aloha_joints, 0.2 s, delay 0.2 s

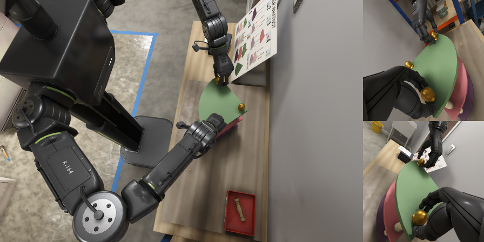R joints 97 43 -115 105 92 -33 -4, 509 -87 262, 0 -1 -100, 46 89 -1, 35, tips 10 16 104, 20 63 105, 5 63 105, -8 33 50, -18 33 46. L joints 101 47 -119 105 91 -31 0, 517 127 263, -1 2 -100, -56 83 2, 34, tips 14 -17 105, 20 -64 105, 6 -62 105, -8 -33 50, -18 -33 46. Torso joints 924. Base. Camera 491 -308 941, -14 32 -94, 98 17 -8
[1.760, 0.824, -2.084, 1.839, 1.597, -0.548, -0.003, 0.42, 0.014, -0.017, 0.105, 0.020, -0.064, 0.105, 0.006, -0.062, 0.105, -0.008, -0.033, 0.050, -0.018, -0.033, 0.046, 1.697, 0.752, -2.003, 1.827, 1.604, -0.578, -0.062, 0.43, 0.010, 0.016, 0.104, 0.020, 0.063, 0.105, 0.005, 0.063, 0.105, -0.008, 0.033, 0.050, -0.018, 0.033, 0.046, 0.924, 0.000, 0.000, 0.000]

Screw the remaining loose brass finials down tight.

[1.623, 0.774, -1.911, 2.037, 0.796, -1.103, 1.427, 0.38, 0.012, -0.019, 0.105, 0.020, -0.061, 0.105, 0.006, -0.061, 0.105, -0.008, -0.034, 0.055, -0.018, -0.033, 0.049, 1.483, 0.601, -1.702, 1.410, 2.164, -1.163, -1.354, 0.38, 0.013, 0.019, 0.104, 0.020, 0.061, 0.105, 0.006, 0.061, 0.105, -0.008, 0.034, 0.055, -0.018, 0.033, 0.049, 0.925, 0.000, 0.000, 0.000]
